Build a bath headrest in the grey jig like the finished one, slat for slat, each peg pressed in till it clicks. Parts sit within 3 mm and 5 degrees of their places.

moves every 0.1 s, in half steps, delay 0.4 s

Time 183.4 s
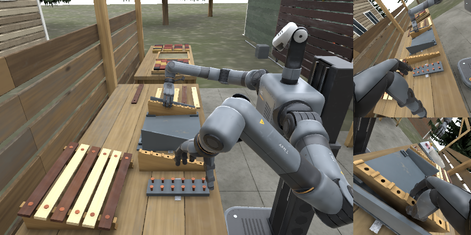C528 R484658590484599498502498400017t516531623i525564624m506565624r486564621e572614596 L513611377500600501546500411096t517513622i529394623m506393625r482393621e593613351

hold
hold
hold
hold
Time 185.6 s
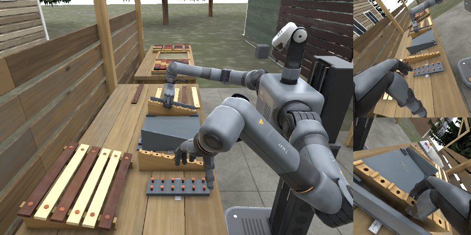C528 R484659590480598497501498400018t517530623i525565624m506565624r486565621e575615597 L513611377500600500546500411096t517513622i529394623m506393625r482393621e593613351

Rt500499500i500501500m500501500r500501500
Rt500499500i500502500m500502500r500502500
Rt500499500i500502500m500503500r500503500
Rm500502500
Rm500500499
R500500500i500499500m500499500
R502492500
R506478499
R510464485t500495500i500503500m500504500r500504500
R513454458t500494500i500505500
R511458432m500504500r500504500e520484512
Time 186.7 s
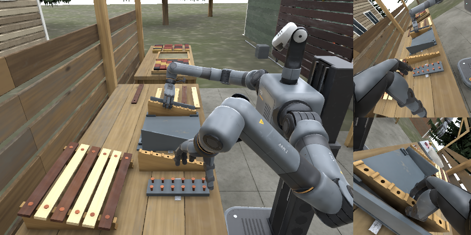C528 R484659590480598497501497400022t516528623i525567624m506567624r486568621e575615597 L513611377500600500546500411096t517513622i529394623m506393625r482393621e593613351

R508474408e513488508
R507488398500500498500i500501500
R504494393500500498500t501499500i500501500
R504498393
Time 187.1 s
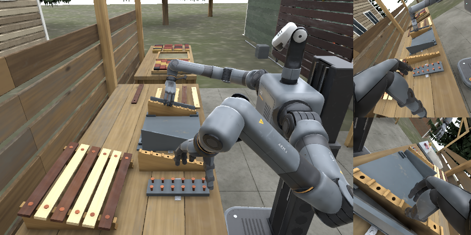C528 R486651584480598498501498400030t516524623i526570624m506570624r485571621e579611599 L513611377500600500546500411096t517513622i529394623m506393625r482393621e593613351

R506498394500500498500t500499500
R506496394
R504496395e474504487
R504498393500502500500e470506484
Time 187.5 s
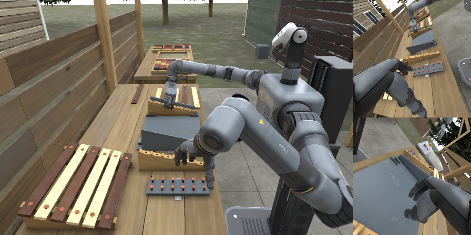C528 R487648562481598498501499400033t517522623i526572624m506571624r485572621e578612599 L513611377500600500546500411096t517513622i529394623m506393625r482393621e593613351

R504498395
R506498394500500498500
R506496394
R505498397
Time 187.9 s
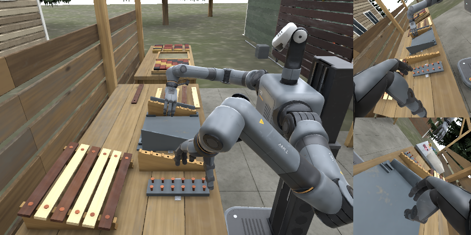C528 R488648538482598499500499400034t517522623i526572624m506571624r485572621e573614596 L513611377500600500546500411096t517513622i529394623m506393625r482393621e593613351

R505498397
R506498394500500500500
R506496394
R504498395500502498500
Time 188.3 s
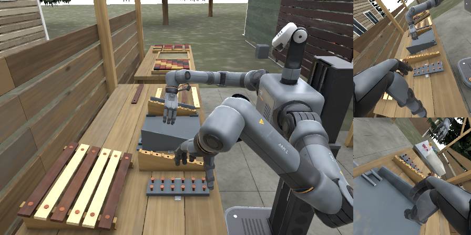C528 R489647515483599500500500400034t517522623i526572624m506571624r485572621e563618589 L513611377500600500546500411096t517513622i529394623m506393625r482393621e593613351

R504498395e452500444
R504496395
R506496394
R504504405500500500500
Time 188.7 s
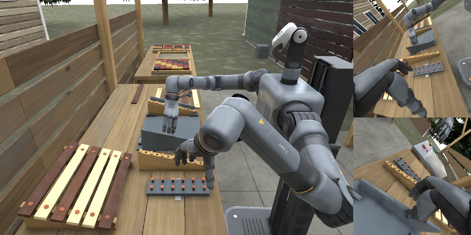C528 R490647492484599500500500400034t517522623i526572624m506571624r485572621e552620578 L513611377500600500546500411096t517513622i529394623m506393625r482393621e593613351

R500516421
R495526446
R493532477
R494528497
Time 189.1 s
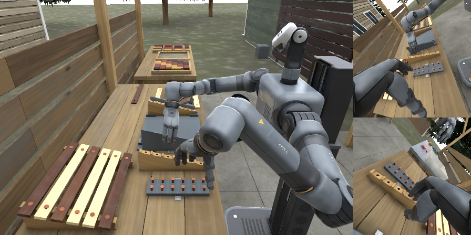C528 R491646468485599501499501400034t517522623i526572624m506571624r485572621e542620563 L513611377500600500546500411096t517513622i529394623m506393625r482393621e593613351

hold
hold
R500500500
hold
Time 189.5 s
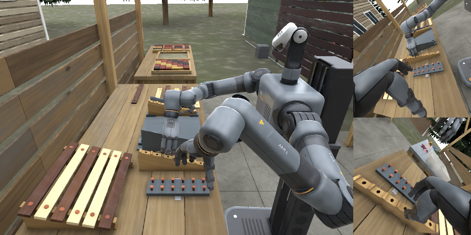C528 R490652459485599501499501400034t517522623i526572624m506571624r485572621e540622558 L513611377500600500546500411096t517513622i529394623m506393625r482393621e593613351

hold
hold
R498506500
R496516501
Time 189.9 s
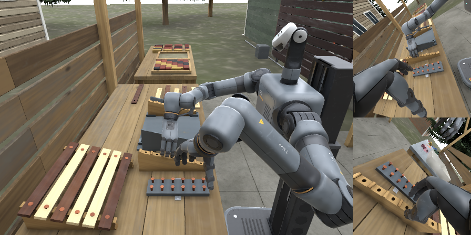C528 R489653459484599501499500400034t517522623i526572624m506571624r485572621e540622558 L513611377500600500546500411096t517513622i529394623m506393625r482393621e593613351

R492530501
R490536499t500502500i500498500m500498500r500497500
R494530499t500504500i500496500m500496500r500495500
R496520501
R498510500i500499500m500500501r500498500
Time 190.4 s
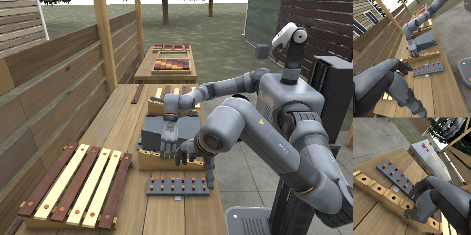C528 R488657459484599501499501400034t517522623i526572624m506571624r485572621e541624557 L513611377500600500546500411096t517513622i529394623m506393625r482393621e593613351

R500504500t501510498i500496499m500498500
Rt500501500i500499500m500500501
Rt501507498i500496499m500497499r500496500
Rt501512496i499493498m500496498
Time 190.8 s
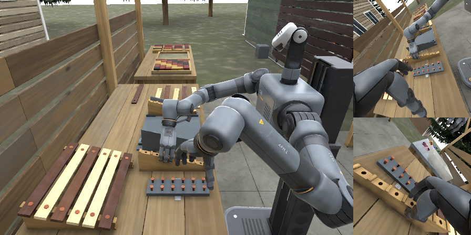C528 R487662459485599501499501400027t517525623i525568624m506568624r486568621e541626557 L513611377500600500546500411096t517513622i529394623m506393625r482393621e593613351

Rt502521493i499488497m500494497
Rr500496499
Rt502520494i499489497m500494499r500495498
Ri499488496m500493498
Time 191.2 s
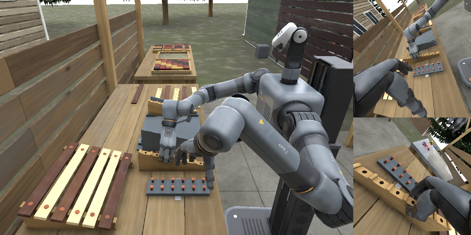C528 R487662459484599501499501400019t517530622i525565624m506566624r486566621e541626557 L513611377500600500546500411096t517513622i529394623m506393625r482393621e593613351

Rt503520493
hold
R500496500m500494498r500497499
R500484500
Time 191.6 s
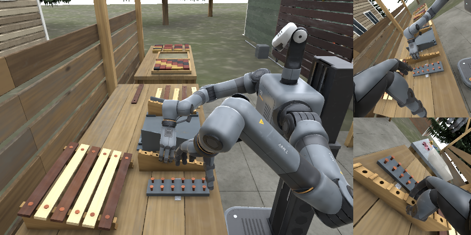C528 R487662459485599501499501400017t517532622i525564624m506565624r486565621e541626557 L513611377500600500546500411096t517513622i529394623m506393625r482393621e593613351

R500464500
R501434504
R501410508
R499396510
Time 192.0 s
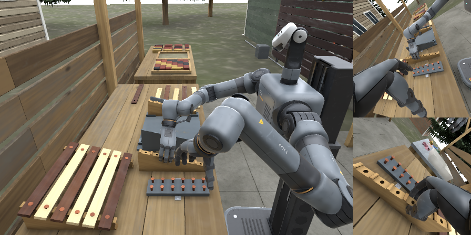C528 R487661459485599501499501400017t517531622i525564624m506565624r486565621e541625557 L513611377500600500546500411096t517513622i529394623m506393625r482393621e593613351

R500394516
R499396522e491448509
R498400531500500502500e494448513
R497412551
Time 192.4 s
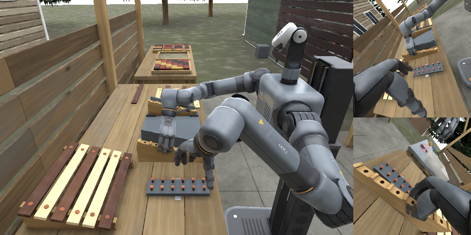C528 R487644460484599500499500400017t517531622i525564624m506565624r486565621e539618557 L513611377500600500546500411096t517513622i529394623m506393625r482393621e593613351

R495430571500500502500
R493452590501500504500
R493474600
R493494602500500502500
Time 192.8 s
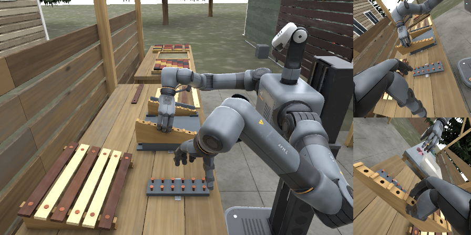C528 R486623468484599501499500400017t517531622i525564624m506565624r486565621e538608561 L513611377500600501546500411096t517513622i529394623m506393625r482393621e593613351

R493508602501500504500
R494532592501500504500
R494556577t501521492
R495578557e541528537
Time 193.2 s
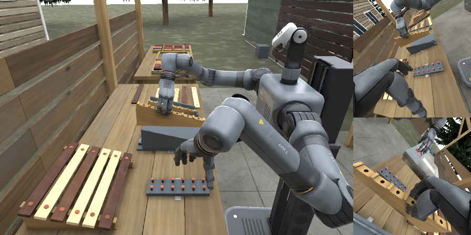C528 R485616488481598500499500400017t517531622i525564624m506565624r486565621e544607573 L513611377500600501546500411096t517513622i529394623m506393625r482393621e593613351

R499592536
R501596520
R500592512
R501568506500500502500
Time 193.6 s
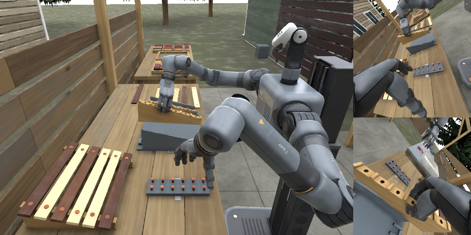C528 R484628506479598500499500400017t517531622i525564624m506565624r486565621e554613583 L513611377500600501546500411096t517513622i529394623m506393625r482393621e593613351

R502544502
R502518500
hold
R500498500
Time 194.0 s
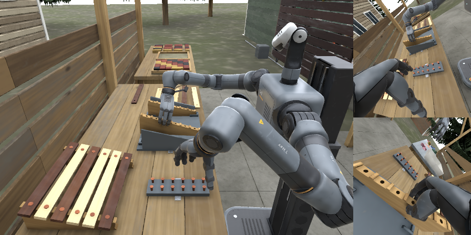C528 R483647509479598500499500400017t517532622i525564624m506565624r486565621e559620585 L513611377500600500546500411096t517513622i529394623m506393625r482393621e593613351

hold
hold
hold
R502502504498498500500
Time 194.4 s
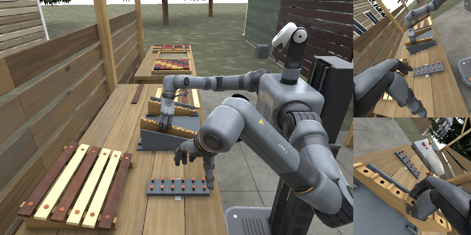C528 R483650509479598500499500400017t517532622i525564624m506565624r486565621e560622585 L513611377500600500546500411096t517513622i529394623m506393625r482393621e593613351

R501506508494496503500
R501508508
R501508504
hold
R502500498
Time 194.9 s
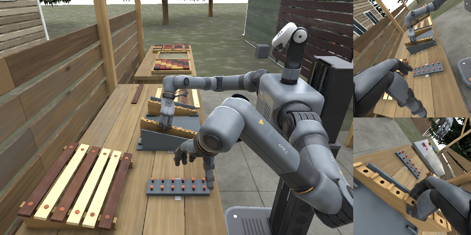C528 R483651510478598498501498400017t517532622i525564624m506565624r486565621e561622586 L513611377500600500546500411096t517513622i529394623m506393625r482393621e593613351

hold
hold
R500502500500500498500
R500506500
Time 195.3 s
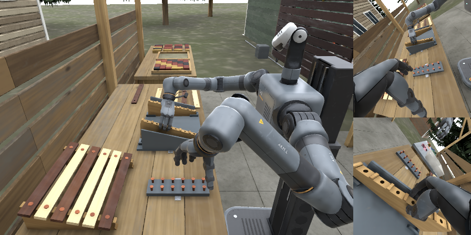C528 R483652510478597498501498400017t517532622i525564624m506565624r486565621e562623586 L513611377500600500546500411096t517513622i529394623m506393625r482393621e593613351

R500510500
R500512500
R502512500
R502510500
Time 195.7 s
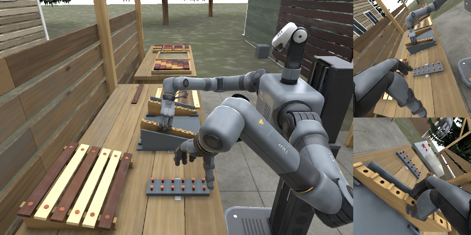C528 R483653510479598498501498400017t517532622i525564624m506565624r486565621e561623586 L513611377500600500546500411096t517513622i529394623m506393625r482393621e593613351

R504504499
R506500501
R502500502500500498500
R500504500499500494500
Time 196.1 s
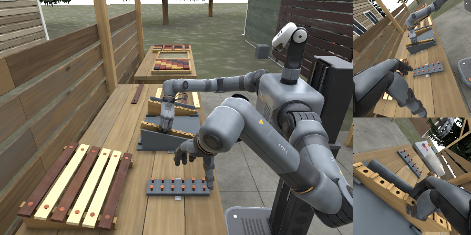C528 R483656510479598497501498400017t517532622i525564624m506565624r486565621e562624586 L513611377500600500546500411096t517513622i529394623m506393625r482393621e593613351

R498508498499500494500
R496508499499500494500
R496506501499500494500
R498504500
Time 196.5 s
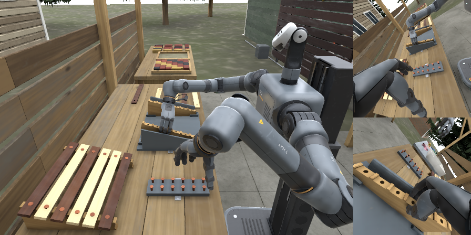C528 R484657510481598497501497400017t517532622i525564624m506565624r486565621e562625585 L513611377500600500546500411096t517513622i529394623m506393625r482393621e593613351

hold
hold
R500502498t502516495i499491498m500496499r500498500
Rt501506499i500497500m500499500r500499500
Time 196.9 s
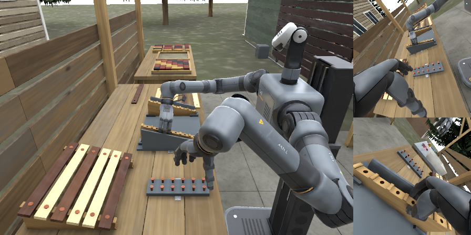C528 R483659510484599497501497400017t517531622i525564624m506565624r486565621e560625584 L513611377500600500546500411096t517513622i529394623m506393625r482393621e593613351

R500502500502500498500t500499500i500501500m500501500r500501500
Rt500499500m500502500
Rt500499500i500502500m500502500r500502500
Rr500502500
R502498498t500500499i500501500m500503500
R504488498i500499500
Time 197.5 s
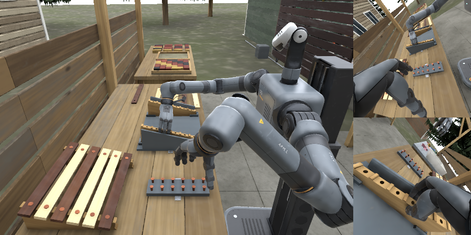C528 R483659510485599497500497400020t517529623i525565624m506565624r486565621e560625584 L513611377500600500546500411096t517513622i529394623m506393625r482393621e593613351

R508470497
R510442499m500503500
R510420501t500499500m500501500r500501500e493464509
R506410501t500498501i500501500
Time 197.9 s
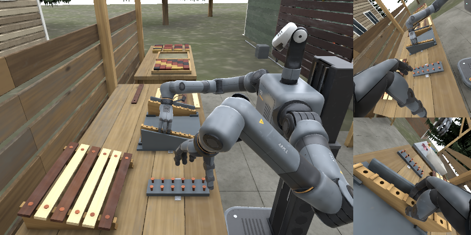C528 R483659510485599497500497400021t517528623i525567624m506565624r486567621e560625584 L513611377500600500546500411096t517513622i529394623m506393625r482393621e593613351

R502414500t500497501i500502500
R500434500
R500458500m500500501
R500480500t500499501i500501501
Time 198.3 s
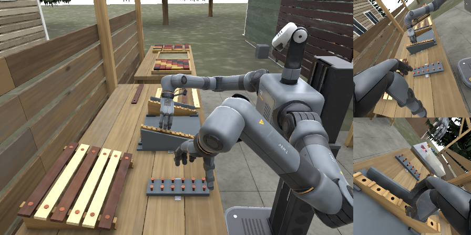C528 R485645510485599497500497400023t517528622i525566624m506568624r486568621e559618585 L513611377500600500546500411096t517513622i529394623m506393625r482393621e593613351

hold
Ri500501500
hold
hold
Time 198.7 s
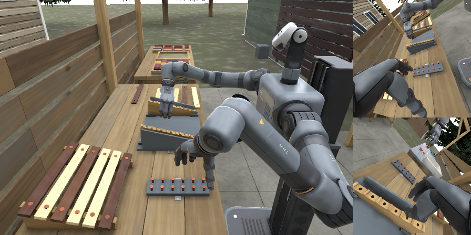C528 R485632510485599497501497400026t517526623i525568624m506569625r485568621e556614585 L513611377500600500546500411096t517513622i529394623m506393625r482393621e593613351

B496500494
B489500484
B481501471
R507496505 L504496503498502500500 B473501460
B466502451
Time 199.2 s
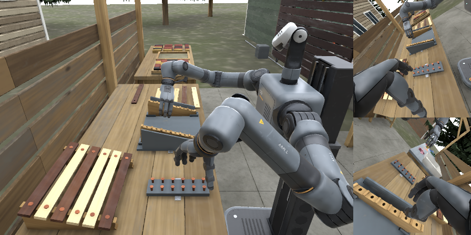C528 R485632510485599497500497400027t517525624i525569624m506569625r485568621e557614585 L513611377500600500546500411096t517513622i529394623m506393625r482393621e593613351

B460502443
R502498500500500502500 B455503436
R502498500 L502500500 B451503432
B448503427
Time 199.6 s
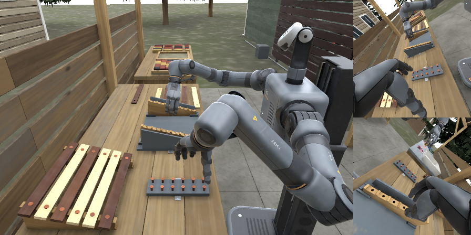C528 R498632522485599499491497400027t517525624i526569624m506569625r485568621e581614591 L513611387500600500536500407096t517513622i529394623m506393625r482393621e590613354

R504498499 B446504424
B445504422
L502500500 B446504423
B448504427
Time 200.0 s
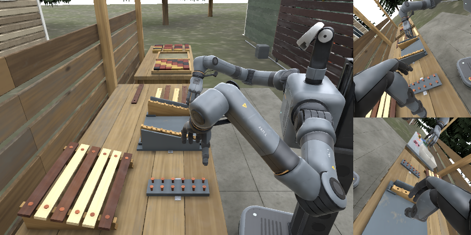C528 R530632543485599502471497404027t517525624i526569624m506568625r485568621e627614594 L517611408500600500517500401096t517513622i529394623m506393625r482393621e586613360

B451503431
B456503439
B460502445
B466502451
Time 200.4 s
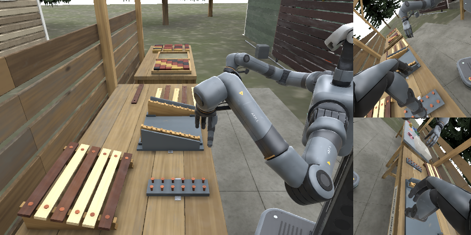C528 R572632560485599505449497414027t517525624i526569624m506568625r485568621e678614586 L528611431500600499493499400096t517513622i529394623m506393625r482393621e583613368

L498500498 B472502462
R496502501 B480501472
B488501485
R492502499 L494504499
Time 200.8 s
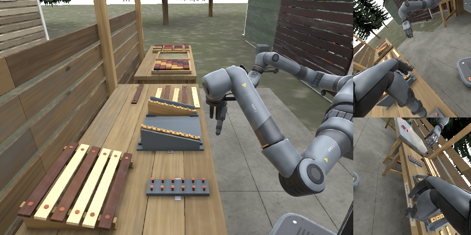C528 R607632565486599508434497425027t517525624i526569624m506568625r485568621e714615572 L540611447500600500475500403096t517513622i529394623m506393625r482393621e582613374

B505501499
B516501499
L499500504 B526501497
B535500494
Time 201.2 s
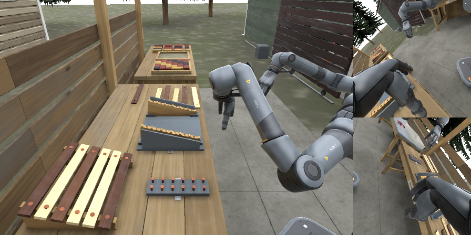C528 R621632564487599509429497430027t517525624i526569624m506568625r485568621e725615566 L546610452500600500468500405096t517513622i529394623m506393625r482393621e583613376

B543500493
B550500494
B557500497
B562500497
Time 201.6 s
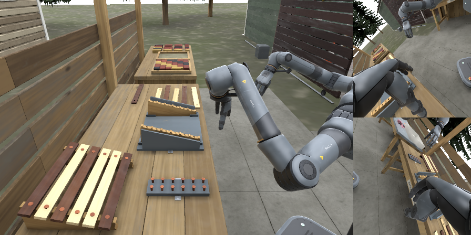C528 R614632569487599509430497429027t517525624i526569624m506568625r485568621e717615574 L540610456500600500469500405096t517513622i529394623m506393625r482393621e576613383

B565500497
B567499497
B568499498
B567499499
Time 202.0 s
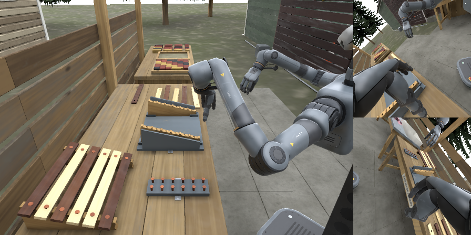C528 R600632587487599509429497429027t517525624i526569624m506568625r485568621e701615592 L525610474500600500468500405096t517513622i529394623m506393625r482393621e560613401

B565500500
B561500500
B556500500
B549500500
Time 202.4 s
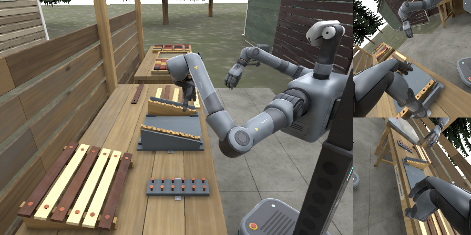C528 R581632610487599509429497430027t517525624i526569624m506568625r485568621e682615614 L505611497500600500467500405096t517513622i529394623m506393625r482393621e540613424

B542500500
B534500500
B524499500
B514500500
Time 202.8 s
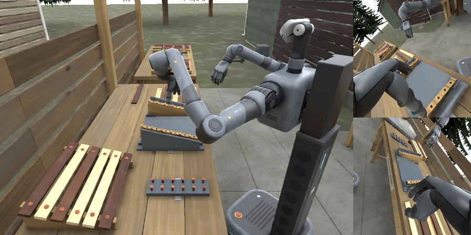C528 R564632629487599509429497430027t517525624i526569624m506568625r485568621e666615632 L488611517500600499467500405096t517513622i529394623m506393625r482393621e524613443

B506500503
B506500516
B512500534
L496502499 B518500549
